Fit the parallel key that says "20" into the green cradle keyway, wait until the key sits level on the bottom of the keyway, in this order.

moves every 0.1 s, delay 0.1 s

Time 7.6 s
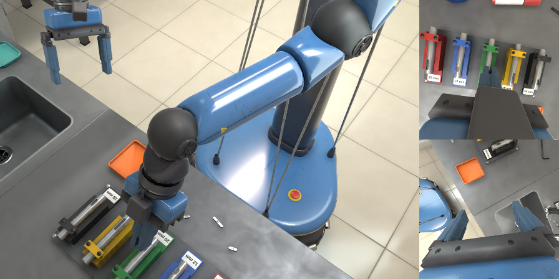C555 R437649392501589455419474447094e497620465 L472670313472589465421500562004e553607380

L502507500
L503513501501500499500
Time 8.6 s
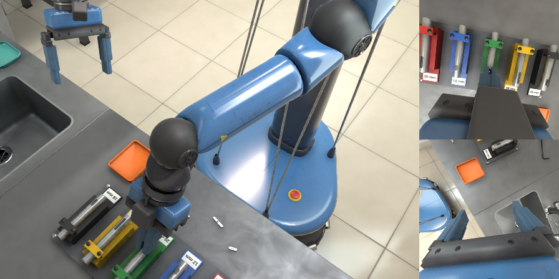C555 R437649392501589455419474447094e497620465 L473675314474591468421500562004e552606379

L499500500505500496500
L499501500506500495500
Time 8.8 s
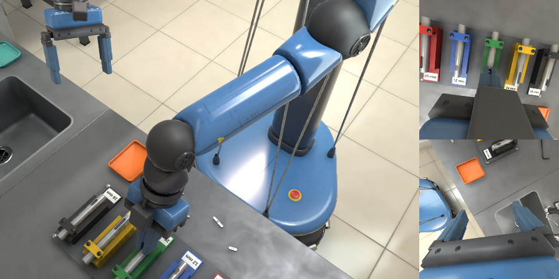C555 R437649392501589455419474447094e497620465 L473675314477593470421500562004e550604377

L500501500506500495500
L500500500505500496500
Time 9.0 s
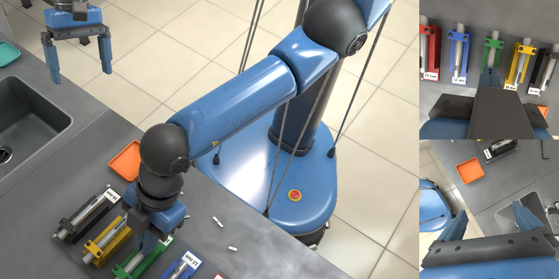C555 R437649392501589455419474447094e497620465 L473676314480595475421500562004e547602375

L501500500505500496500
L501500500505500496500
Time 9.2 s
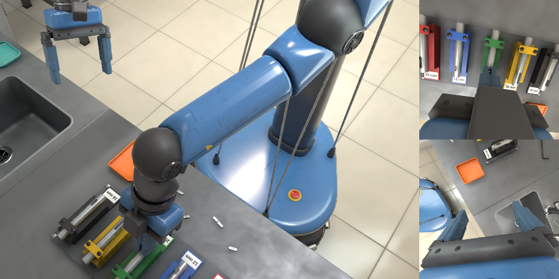C555 R437649392501589455419474447094e497620465 L473676314483596478421500562004e545599372

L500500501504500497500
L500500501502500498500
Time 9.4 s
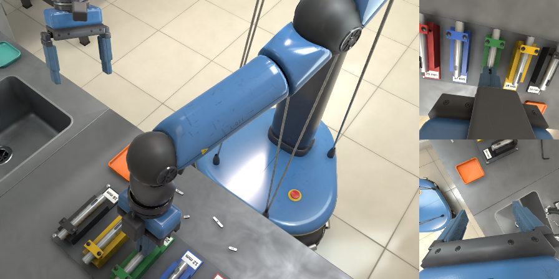C555 R437649392501589455419474447094e497620465 L473676314486597482421500562004e543596370

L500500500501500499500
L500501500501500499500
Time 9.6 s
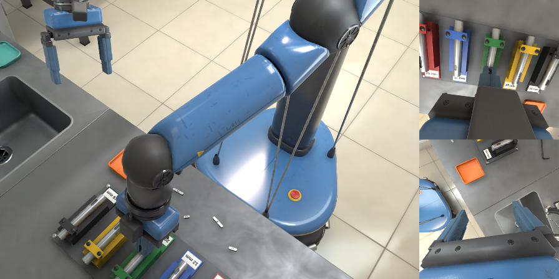C555 R437649392501589455419474447094e497620465 L473676314488598484421500562004e541594369

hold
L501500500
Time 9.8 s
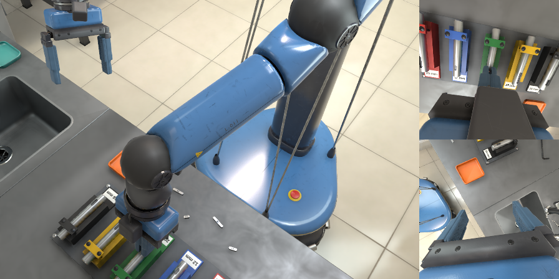C555 R437649392501589455419474447094e497620465 L473676314488598485421500562004e540593368

hold
hold
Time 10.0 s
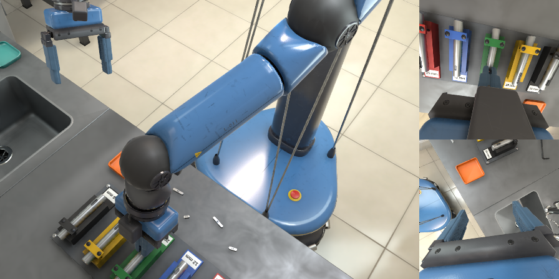C555 R437649392501589455419474447094e497620465 L473676314489598485421500562004e540593368

L504495502499500501500
L510491505497500502500
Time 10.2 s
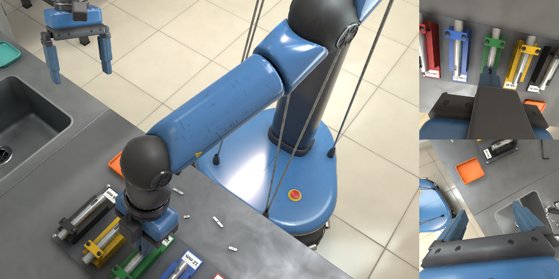C555 R437649392501589455419474447094e497620465 L473676314489598485421500562004e541593368

L521490510497500503500
L530491515498500502500
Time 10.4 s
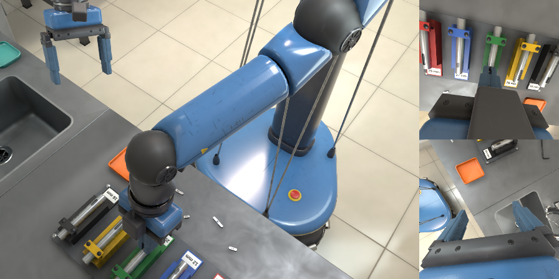C555 R437650392501589455419474447094e497620465 L476674316487598482421500562004e549603375

L534500518500500500500
L533511517502500498500
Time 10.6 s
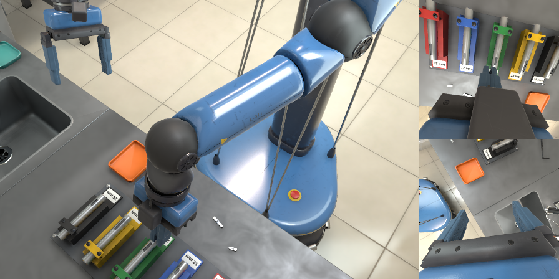C555 R437649392501589455419474447094e497620465 L483672319485597481421500562004e557609380

L525521513504500496500
L516525508505500496500
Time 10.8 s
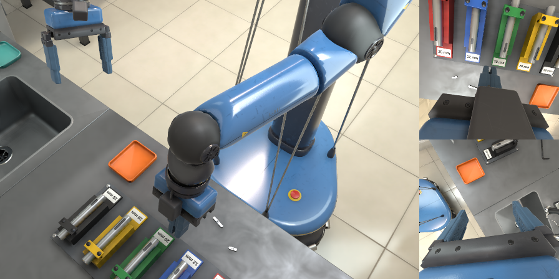C555 R437649392501589455419474447094e497620465 L489674322486598483421500562004e559611382

L509523504504500497500
L504517502502500498500
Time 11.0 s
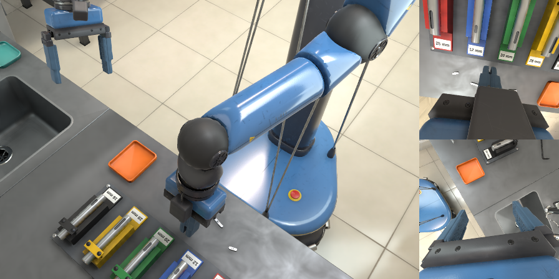C555 R437649392501589455419474447094e497620465 L493681325490599487421500562004e560611381

L502510501501500499500
L501506500
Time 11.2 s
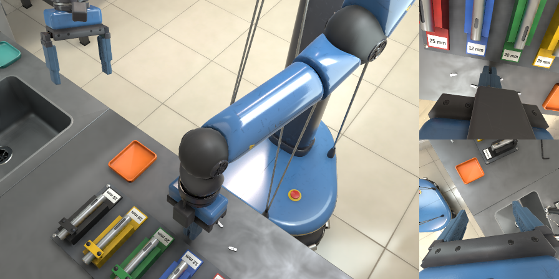C555 R437649392501589455419474447094e497620465 L493684325491599488421500562004e560611381

L500503500
L500502500500500500516
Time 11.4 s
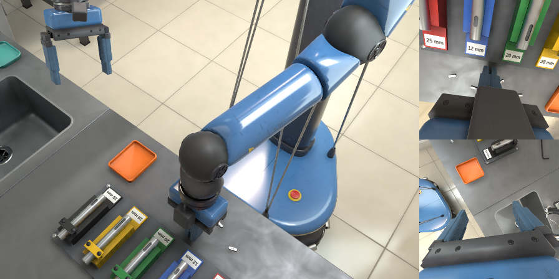C555 R437649392501589455419474447094e497620465 L494686325491599489421500562004e560610381

hold
L500500500
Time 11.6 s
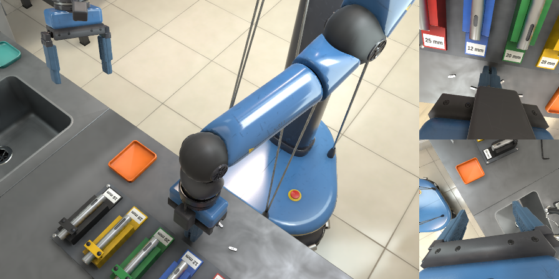C555 R437649392501589455419474447094e497620465 L494686325491599489421500562004e559610380

hold
hold
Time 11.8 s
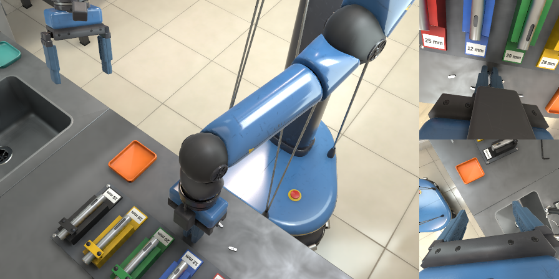C555 R437649392501589455419474447094e497620465 L494686325491599489421500562016e559610380

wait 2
L500499501
L501498502
